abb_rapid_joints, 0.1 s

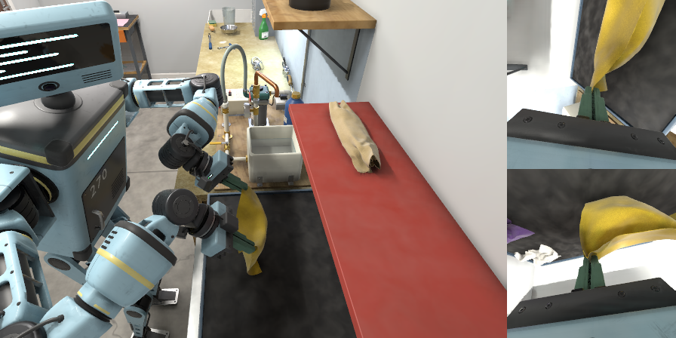R joints 99 54 -74 119 -123 77 57, 546 -220 161, 67 11 -73, -15 99 0, 2. L joints 112 6 -91 104 47 -101 12, 509 -30 161, 76 11 -65, -64 -10 -76, 2. Torso joints 484. Base. Camera 590 -599 746, -6 74 -67, 100 9 0
T_ROB_R: MoveAbsJ [99.4,53.5,-74.0,118.8,-123.2,76.8,56.8], vmax, fine, tool0;
T_ROB_R: g_MoveTo 1.9;
T_ROB_L: MoveAbsJ [111.5,5.7,-90.7,103.5,47.5,-101.4,12.0], vmax, fine, tool0;
T_ROB_L: g_MoveTo 2.2;
Set_torso [484.0];
Set_base [0.0,0.0,0.0];

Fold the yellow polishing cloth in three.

T_ROB_R: MoveAbsJ [96.7,55.8,-74.9,123.2,-125.3,76.7,59.3], vmax, fine, tool0;
T_ROB_R: g_MoveTo 0.0;
T_ROB_L: MoveAbsJ [109.4,4.5,-92.7,106.7,46.1,-103.2,16.3], vmax, fine, tool0;
T_ROB_L: g_MoveTo 0.0;
